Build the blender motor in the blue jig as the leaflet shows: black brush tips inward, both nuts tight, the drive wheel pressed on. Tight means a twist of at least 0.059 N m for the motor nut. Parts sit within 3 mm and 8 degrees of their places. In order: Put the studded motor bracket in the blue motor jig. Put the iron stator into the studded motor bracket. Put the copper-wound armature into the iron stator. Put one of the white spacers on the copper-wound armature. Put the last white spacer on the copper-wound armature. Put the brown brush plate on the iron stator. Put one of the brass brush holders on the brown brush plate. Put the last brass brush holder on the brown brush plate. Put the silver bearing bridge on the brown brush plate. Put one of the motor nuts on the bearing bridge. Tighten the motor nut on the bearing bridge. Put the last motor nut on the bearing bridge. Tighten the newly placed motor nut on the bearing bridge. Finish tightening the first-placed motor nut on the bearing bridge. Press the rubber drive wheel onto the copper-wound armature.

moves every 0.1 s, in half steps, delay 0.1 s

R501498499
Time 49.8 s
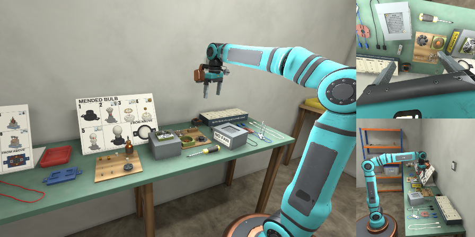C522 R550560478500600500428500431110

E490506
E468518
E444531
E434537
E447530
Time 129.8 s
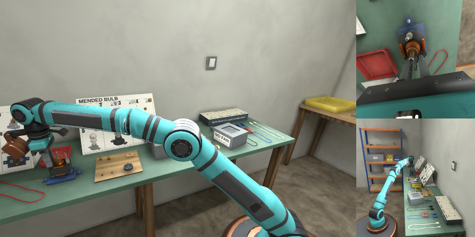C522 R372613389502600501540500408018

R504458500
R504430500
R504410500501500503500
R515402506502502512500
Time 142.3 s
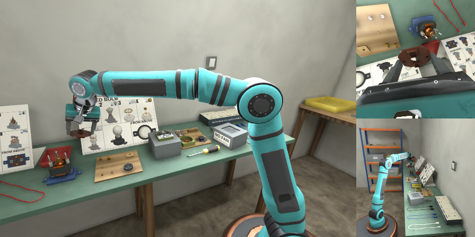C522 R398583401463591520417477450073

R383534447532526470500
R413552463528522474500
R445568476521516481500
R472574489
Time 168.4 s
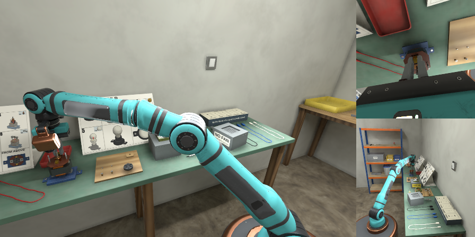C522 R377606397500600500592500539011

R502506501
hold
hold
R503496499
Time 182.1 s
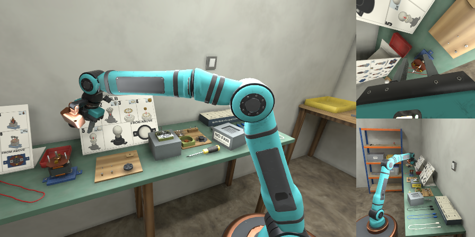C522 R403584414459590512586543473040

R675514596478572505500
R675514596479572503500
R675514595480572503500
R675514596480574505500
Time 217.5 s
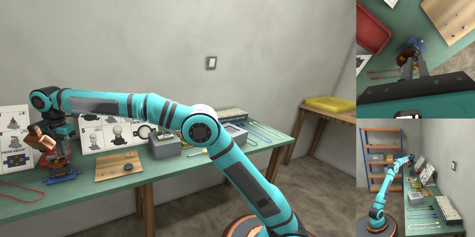C522 R385603394500600500600500496015

R502498500500382500500
hold
hold
R503496499500496500500
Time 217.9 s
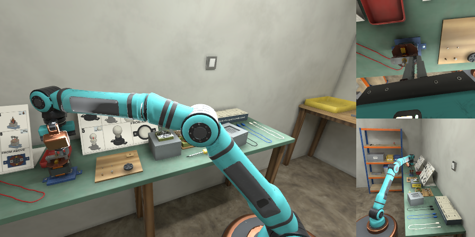C522 R385603394500600500584500554008

R503496499500544500500
R503496499500592500500
R503496499500632500500
R503496499500652500500
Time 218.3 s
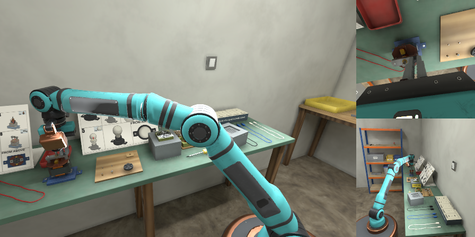C522 R385603394501600500594500533008

R502496500500658500500
R502496500500660502500
R502496500500662502500
R502496499501662502500
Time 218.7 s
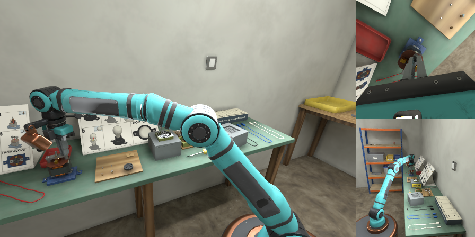C522 R385603394501600500585499447008

R502496499501662502500
R501496499500662500500
R501496498500662500500
R500496500500664500500
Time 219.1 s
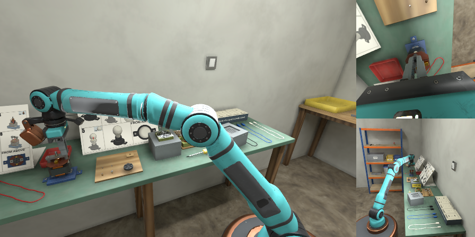C522 R385603394500600500528500404008

R500496500502664500500
R502496500502664500500
R502496500502662501500
R502496499501662502500
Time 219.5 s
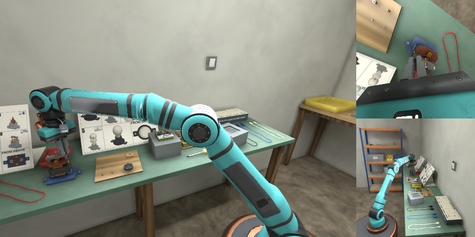C522 R385603394501600500447500415008

R502496499501662502500
R500496500500662500500
R502496501500662500500
R502496501500662500500
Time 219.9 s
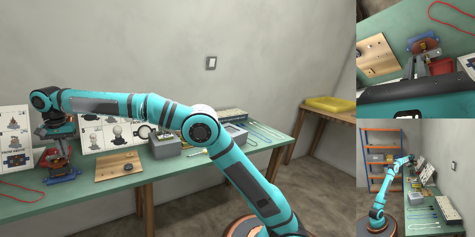C522 R385603394500600500400500492008

R502496500500662500500
R502496500500664500500
R502496499500664500500
R502496499500664500500
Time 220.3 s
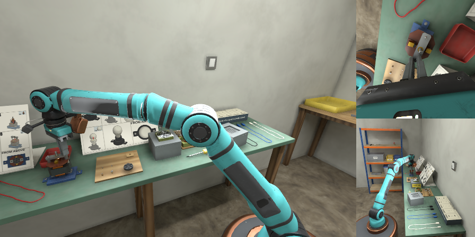C522 R385603394500600500427500568008

R503496500500660500500
R502496501500624500500
R502496501500580500500
hold
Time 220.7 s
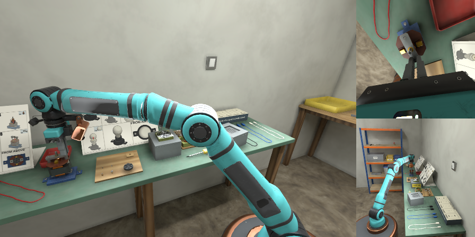C522 R385603394500600500484500599008

hold
hold
hold
hold
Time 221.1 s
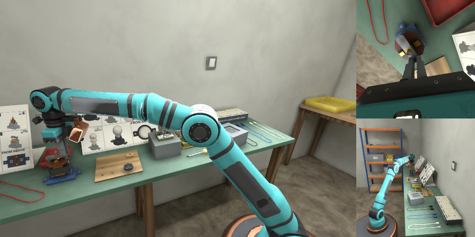C522 R385603394500600500495500600008

R502496500500500500507
hold
R502496500500496500500
R504496500500462500500
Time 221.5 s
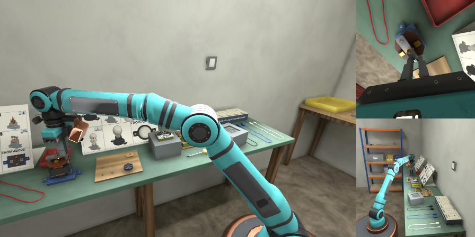C522 R385603394500600500495500600015

R504496500500416500500
R504496498500376500500
R502496498500352502500
R503496499499342502500
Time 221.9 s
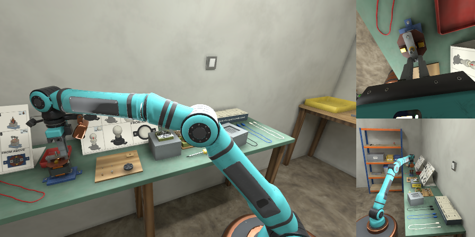C522 R385603394501600500457500590015

R503496499499340502500
R503496500501338501500
R503496500501338502500
R502496499501338502500
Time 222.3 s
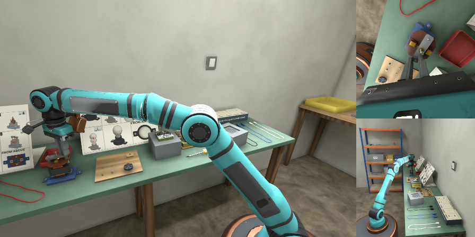C522 R385603394500600500405500530015

R502496500500338500500
R502496500500338500500
R504498501500336500500
R504496500499336502500
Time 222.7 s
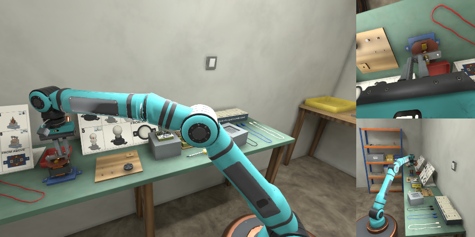C522 R385603394501600500419500441015

R504496501499336502500
R503496500499338501500
R503496501500338500500
R502498499500338500500
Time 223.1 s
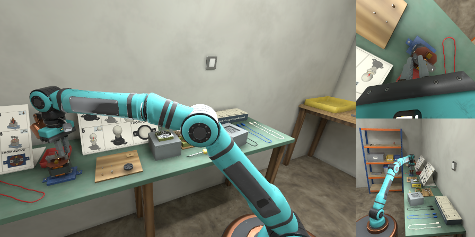C522 R385603394500600500479500402015

R502496500500338500500
R502496500500338500500
R504496501499338502500
R504496500499338502500
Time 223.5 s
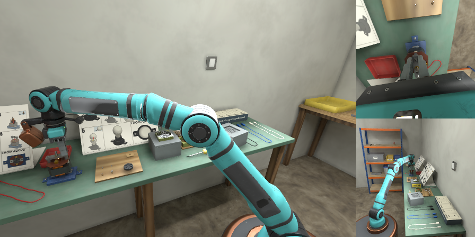C522 R385603394500600500566500425015

R503496500499338502500
R503496500500338500500
R502498499500336500500
R502498500500338500493
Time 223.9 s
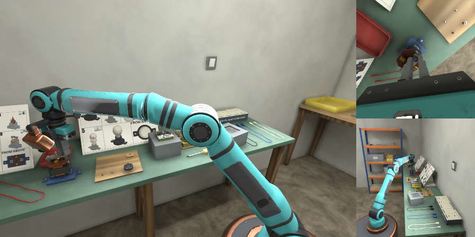C522 R385603394500600500599500488015

R502496500500366500500
R502496500500410500500
hold
hold
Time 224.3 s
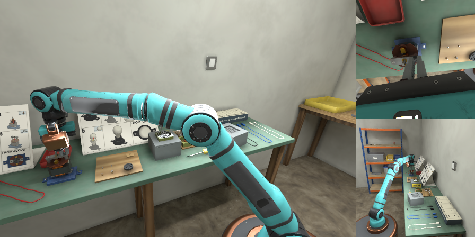C522 R385603394500600500585500553008

R503496499500524500500
R503496499500574500500
R503496499500618500500
R503496499500646500500
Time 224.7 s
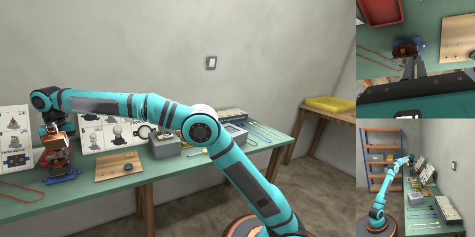C522 R385603394500600500595500532008

R502496501500656500500
R502496500500660500500
R502496500500662500500
R502496499500664500500
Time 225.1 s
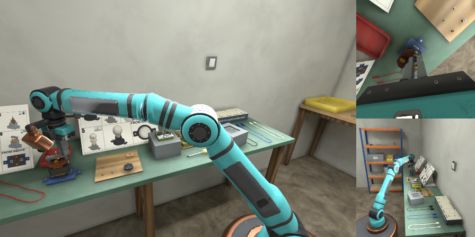C522 R385603394501600500593499463008

R502496499501664502500
R502496499501662502500
R503494500502662501500
R502494501500662500500
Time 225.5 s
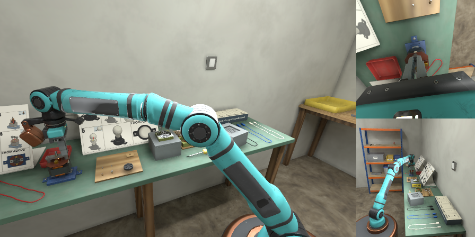C522 R385603394500600500526500403008

R502494501500662500500
R502494500500662500500
R502494500502662500500
R502494499502664499500
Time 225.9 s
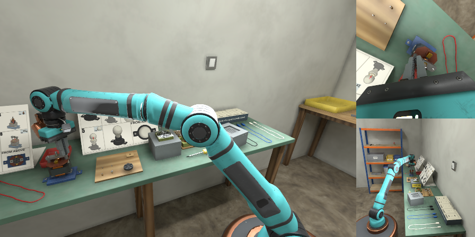C522 R385603394500600499455500411008

R502494499500664500500
R503496500500664500500
R503496499500662500500
R503496499500662500500
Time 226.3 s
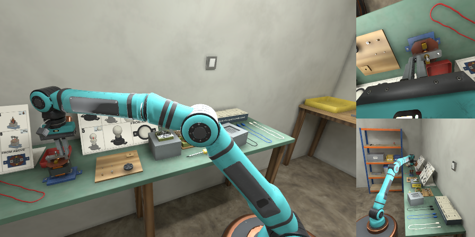C522 R385603394500600499404500474008

R502494498502662500500
R502494500502662500500
R502494500500662500500
R502496499500662500500
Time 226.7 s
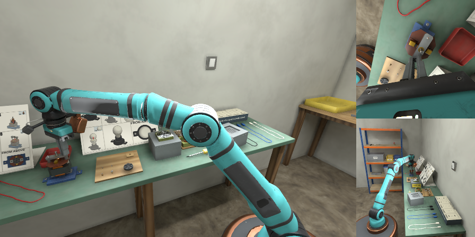C522 R385603394500600500421500562008

R500496500500662500500
R500496500500642500500
R500496500500598500500
hold
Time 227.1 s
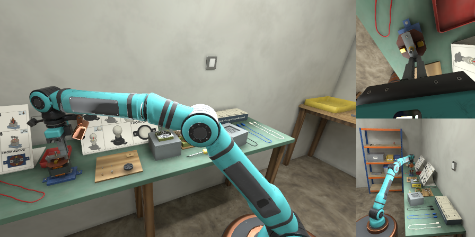C522 R385603394500600500484500599008

hold
R502496500500508502500
hold
hold
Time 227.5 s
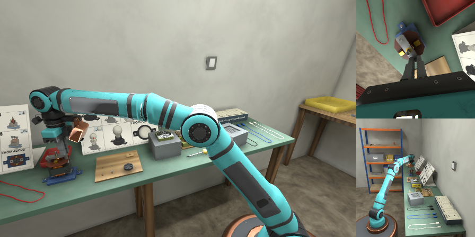C522 R385603394500600500494500600008

hold
R500496500500498500507
hold
R502496500
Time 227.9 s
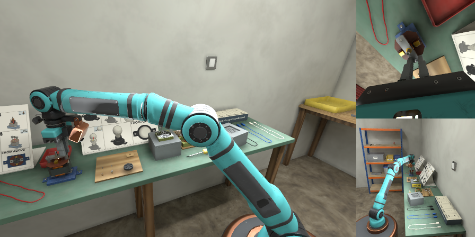C522 R385603394500600500494500600015

hold
R504496500500480500500
R504496500500436500500
R502496500500392500500
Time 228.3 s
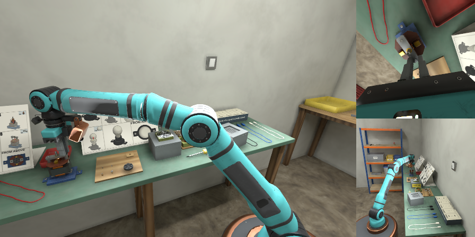C522 R385603394500600500491500600015

R502496498500360500500
R502496499499346502500
R503498499499340502500
R503496500499338502500
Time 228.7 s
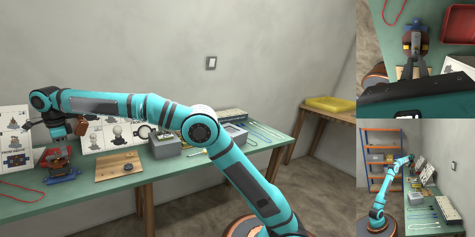C522 R385603394500600500424500564015

R503496500500338500500
R503496501500338500500
R504496499500338500500
R504496500500336500500
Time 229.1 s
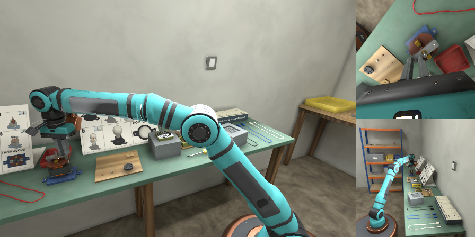C522 R385603394500600500401500487015

R504496501500336502500
R502496501499336502500
R503496499499338502500
R503496500500338500500
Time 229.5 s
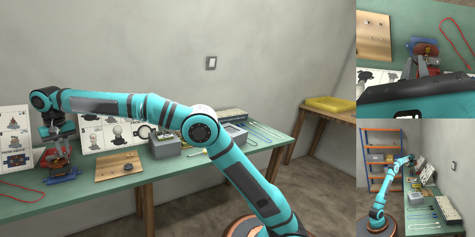C522 R385603394500600500435500424015

R503498501500338500500
R504496500500338500500
R502496500498338500500
R504496500498338500500
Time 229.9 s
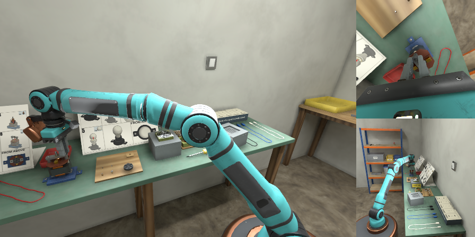C522 R385603394500600500522500402015

R502496500500338502500
R502498501499338502500
R503496500499336502500
R503496500500336500500
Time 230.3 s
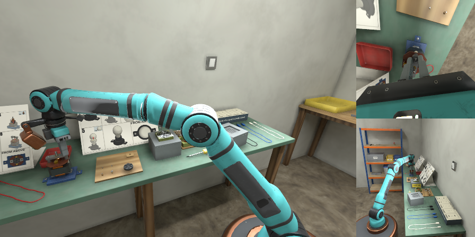C522 R385603394500600500581500442015

R503496501500336500500
R502496499500338500500
R502496500500352500493
R502496500500394500500
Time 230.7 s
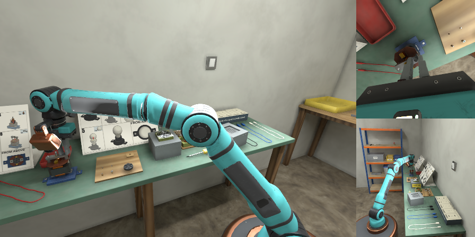C522 R385603394500600500595500530011

R503496499500438500500
hold
R503496499500504500500
R503496499500552500500
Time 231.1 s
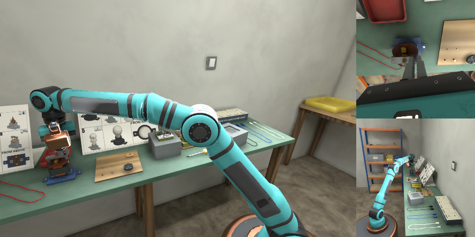C522 R385603394500600500584500554008

R503496499500600500500
R503496499500636500500
R503496499500654500500
R502496498500660500500
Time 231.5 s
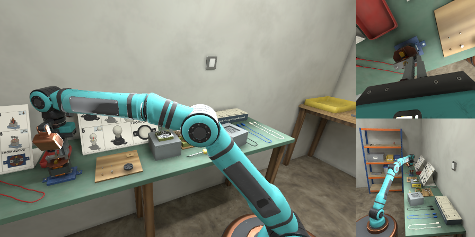C522 R385603394501600500600499501008

R502496500500662500500
R502496500500662502500
R502496499501662502500
R502496499501662502500
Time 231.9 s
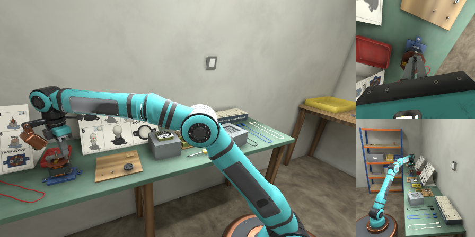C522 R385603394501600500576499435008

R501496499501662501500
R500496500500664500500
R500496500500664500500
R502496500500664502500
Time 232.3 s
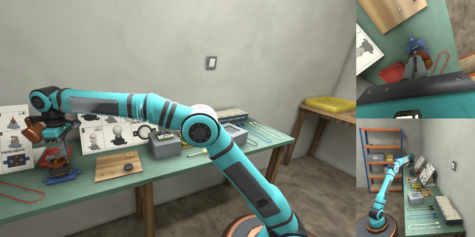C522 R385603394501600500503500400008

R502498500500662502500
R502498499502662501500
R502496499500662500500
R500496500500662500500
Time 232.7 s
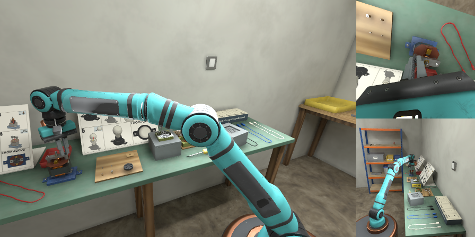C522 R385603394500600500428500431008

R500496500500662500500
R502496501500662500500
R502496500502662500500
R502496500502664500500
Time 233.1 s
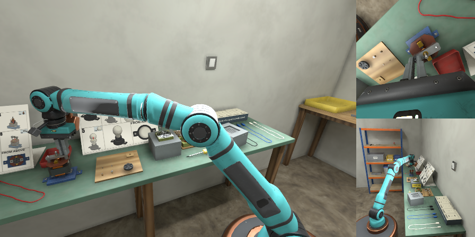C522 R385603394500600499401500516008

R502496500502664500500
R502496499500664500500
R503496501500662500500
R503496500500654500500
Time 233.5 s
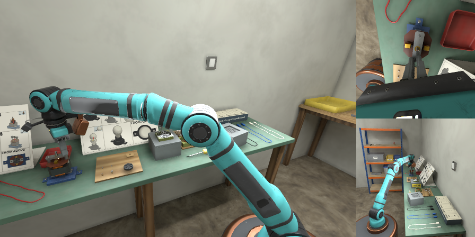C522 R385603394500600500438500578008

R502496501500616500500
hold
R502496500500532500500
hold
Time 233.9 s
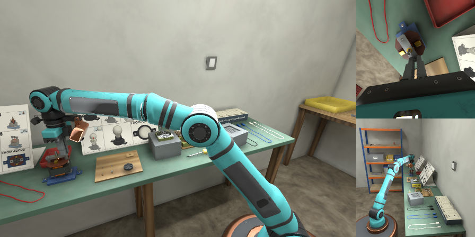C522 R385603394500600500493500600008

hold
hold
hold
R502496500500500502507
hold
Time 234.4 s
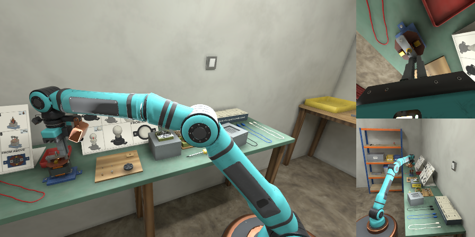C522 R385603394500600500494500600014

hold
R504496500500500500500
R504496500500492500500
R504496500500454500500
R502496500500408500500
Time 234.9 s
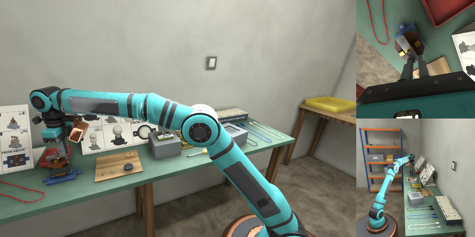C522 R385603394500600500494500600015

R502496500500370500500
R502496498500350500500
R503496499500342500500
R503496499500338500500
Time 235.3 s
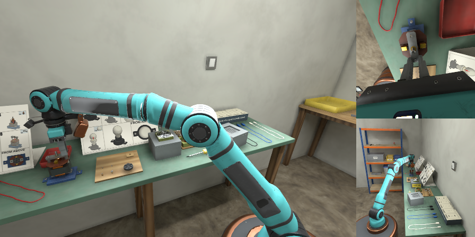C522 R385603394500600500436500577015

R503496500500338500500
R503496501500338500500
R504496499500338500500
R504496499498338502500
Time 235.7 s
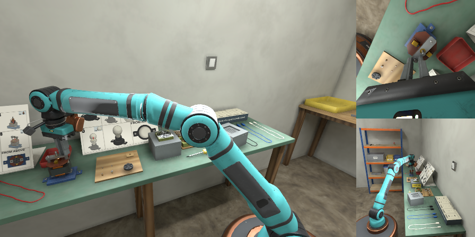C522 R385603394501600500400501506015

R504496500500338502500
R504496501499338502500
R502496501499338502500
R503496500500336500500
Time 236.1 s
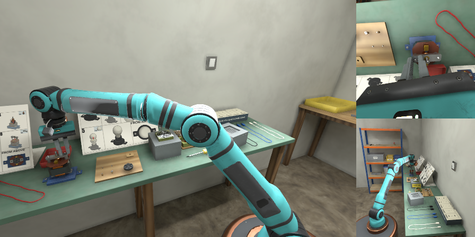C522 R385603394500600500428500430015

R503498500500336500500
R503498501500336500500
R504496499500338500500
R502496500498338500500
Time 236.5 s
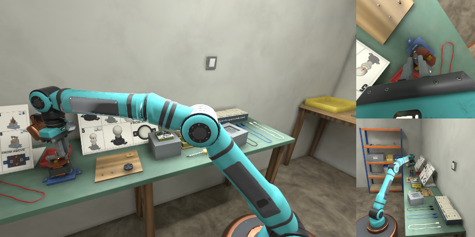C522 R385603394500600500504500400015

R502496500498338500500
R502496501498338499500
R503496499499338502500
R503496500499338501500
